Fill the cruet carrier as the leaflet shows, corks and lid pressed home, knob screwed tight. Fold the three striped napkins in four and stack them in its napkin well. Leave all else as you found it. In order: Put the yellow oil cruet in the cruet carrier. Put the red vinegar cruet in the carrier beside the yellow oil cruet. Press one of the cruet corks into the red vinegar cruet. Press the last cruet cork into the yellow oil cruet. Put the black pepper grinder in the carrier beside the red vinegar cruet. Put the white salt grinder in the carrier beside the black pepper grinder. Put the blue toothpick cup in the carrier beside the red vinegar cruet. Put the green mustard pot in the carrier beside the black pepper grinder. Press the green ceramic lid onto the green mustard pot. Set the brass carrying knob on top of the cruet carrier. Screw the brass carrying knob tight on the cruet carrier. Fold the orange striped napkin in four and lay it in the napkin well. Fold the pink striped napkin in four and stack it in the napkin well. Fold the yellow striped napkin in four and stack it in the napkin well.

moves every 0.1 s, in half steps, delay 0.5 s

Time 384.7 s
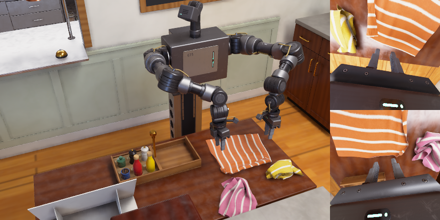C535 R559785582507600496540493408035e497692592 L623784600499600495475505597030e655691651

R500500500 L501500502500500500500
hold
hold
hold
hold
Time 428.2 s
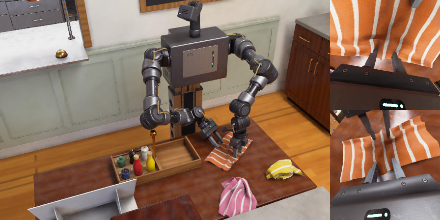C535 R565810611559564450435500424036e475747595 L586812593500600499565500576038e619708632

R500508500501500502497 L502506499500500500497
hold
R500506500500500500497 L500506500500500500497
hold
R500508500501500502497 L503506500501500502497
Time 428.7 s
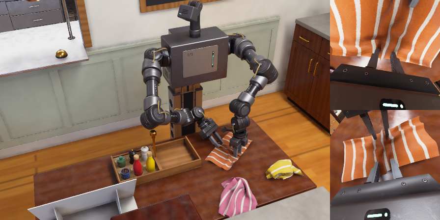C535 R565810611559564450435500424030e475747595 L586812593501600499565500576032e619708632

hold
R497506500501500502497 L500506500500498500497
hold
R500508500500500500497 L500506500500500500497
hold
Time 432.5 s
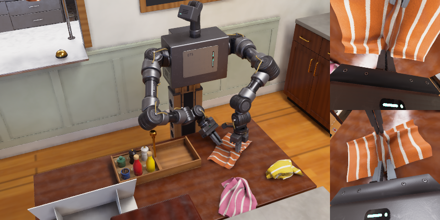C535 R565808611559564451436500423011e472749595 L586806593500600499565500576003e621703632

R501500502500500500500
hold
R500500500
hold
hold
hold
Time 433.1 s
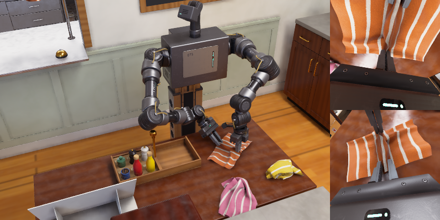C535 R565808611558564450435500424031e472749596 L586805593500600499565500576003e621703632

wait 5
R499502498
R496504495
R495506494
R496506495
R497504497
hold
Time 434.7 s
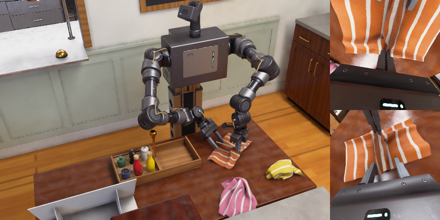C535 R564809610559564451436500424051e472748595 L586805593500600499565500576003e621703632

R500506500
R498506501
R500506500
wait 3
R498506501500500500497
hold
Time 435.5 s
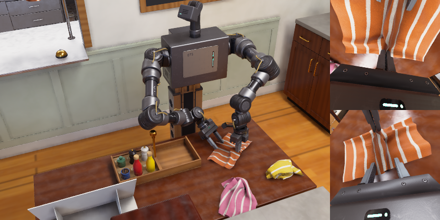C535 R564810610559564451436500424051e473747595 L586805593500600499565500576003e621703632

hold
R498506501501500502497
hold
R498506501501500502497
hold
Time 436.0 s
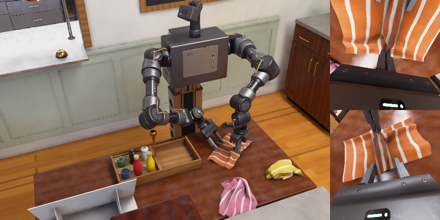C535 R564810610559564450435500424049e474747595 L586805593500600499565500576003e621703632

R498506501501500502497
hold
R498506501501500502497
hold
R498508501500500500497
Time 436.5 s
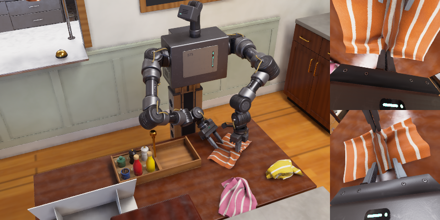C535 R564810610559564450435500424043e474747595 L586805593500600499565500576003e621703632

hold
R498506501501500502497
hold
R498506501501500502497
hold
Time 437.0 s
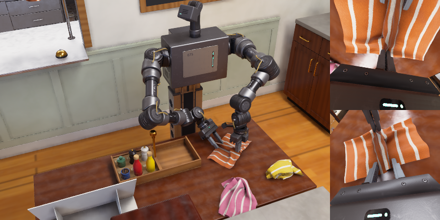C535 R564810610559564450435500424034e474747595 L586805593500600499565500576003e621703632

R498508501500500500497
hold
R498506501501500502497
hold
R498506501501500502497
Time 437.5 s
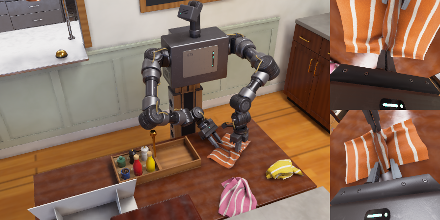C535 R564810610559564450435500424029e474747595 L586805593500600499565500576003e621703632

R498508501
R498508501500500500497
R498506501
R498506501501500502497
hold
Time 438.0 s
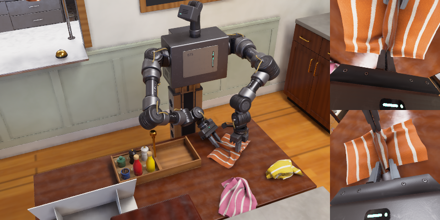C535 R564810610559564450435500424020e474747595 L586805593500600499565500576003e621703632

R498506501501500502497
hold
R500508503501500502497
hold
R498506501500500500497
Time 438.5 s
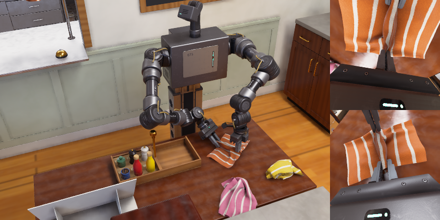C535 R564810610558564450435500424015e474747595 L586805593500600499565500576003e621703632

hold
R498506501501498502500
hold
hold
hold
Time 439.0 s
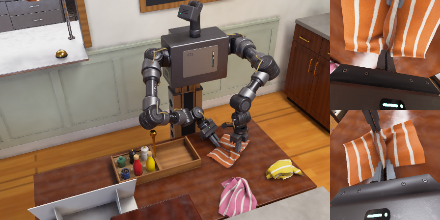C535 R564810610558564450435500424004e474747595 L586805593500600499565500576003e621703632

hold
R498506501500500500497
hold
hold
R498506501501500502504
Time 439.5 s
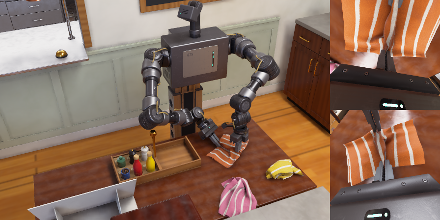C535 R564810610559564450435500424004e474747595 L586805593500600499565500576003e621703632

hold
hold
hold
hold
hold
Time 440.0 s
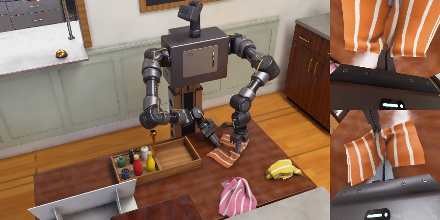C535 R564810610559564450435500424003e474747595 L586805593500600499565500576003e621703632

R498500501 L500494500
R498494501 L500486500
R501480502501498502500 L500474500501498502500
R501466502501498502500e460534518 L500464500
R501460502501498502500e471540519 L500460500500496500500
R497462503503498503500e505530512 L500460500500496500500
R500464500503496503500e544502499 L501462502
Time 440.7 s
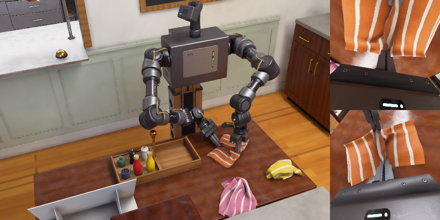C535 R564810610559564451436500424003e473747595 L586804593500600499565500576003e621702633

R502462499501496504500 L504460502503496500500
R503460495501496504500 L508456504502496499500
R508456494500496506500e589400466 L511452504500494500500
R509458495501496507500e575388468 L512450505500494500500
R510454497502494506500e560378475 L512452505500494500500
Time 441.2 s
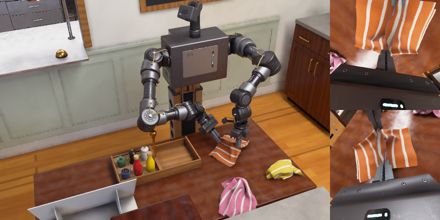C535 R565801611560565453437501422003e471753597 L585795593500600500563500578003e623696634

R510454499504494507500e541394481 L514452504500494500500
R510452499505494506500e528398487 L515454505500494500500
R511452501504494505500e522400492 L517452504500492500500
R514456501504492505500e510408497 L519456507500492500500
R517456501504492507500e513418500 L522456507500492500500
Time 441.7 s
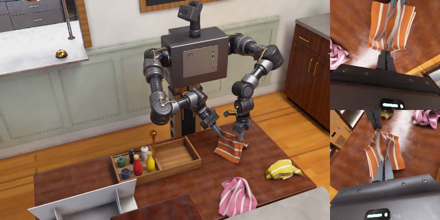C535 R566790610559567456440500420003e489732591 L588784594500600500559500580003e625688636

R523458502505490509500e508436501 L528458508500492500500
R527458501505490509500e505448503 L529460507500490500500
R528462502505490509500 L531462508500490500500
R528460502504490507500 L532462510502490499500
R527462501504490507500 L532464510502492499500
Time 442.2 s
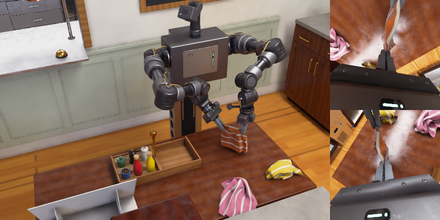C535 R569779610558572462445500417003e494709589 L592773595500600500554500584003e630681640

R526464499505490506500 L529466507500492500500
R518474500505492506500 L521474506500494500500
R511484501 L515484503500494500500
R506492500 L507492502
hold
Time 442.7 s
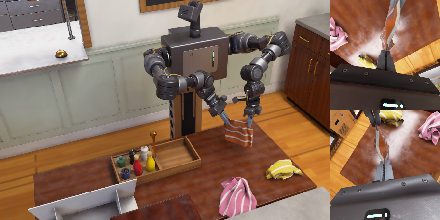C535 R576770610556577469452499412003e495698590 L600764597500600500548500588003e635675644

hold
hold
hold
hold
hold
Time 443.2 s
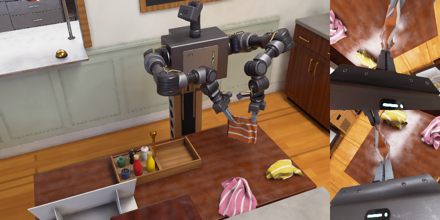C535 R579766610555579472455500411003e496696591 L603760598500600500545500590003e638673646

hold
hold
hold
hold
hold
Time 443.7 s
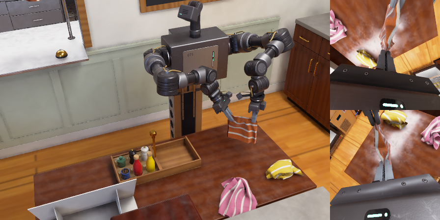C535 R579766610555579472455500411003e496696591 L603760598500600500545500590003e638673646

hold
hold
hold
hold
hold
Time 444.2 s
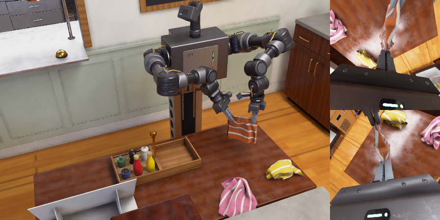C535 R579766610555579472455500411003e496696591 L603760598500600500545500590003e638673646

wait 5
B500500497
B501500488
B501500476
L496500498 B501500464
B502500453
B503500443
R497500500 B503500435
R497500500 L499500498 B503500429
L497498500500502500500 B504500424
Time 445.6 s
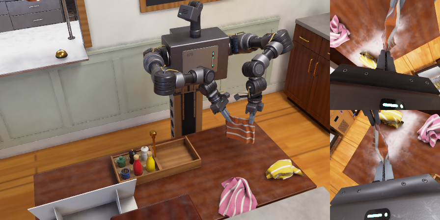C535 R572766607553579469450500414003e488696593 L596760594500600500550500587003e633673640

B504500421
B504500420
L498500501 B503500420
B503500423
B503500426
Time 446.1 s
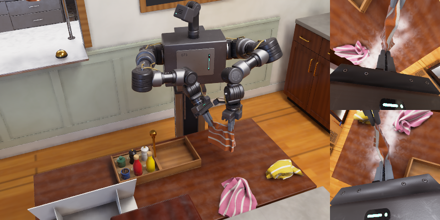C535 R544766599544579457430500428003e459696605 L564760580500600500569500572003e611673616

B504500433
B503500441
B502500450
L504500499 B502500459
B502500471
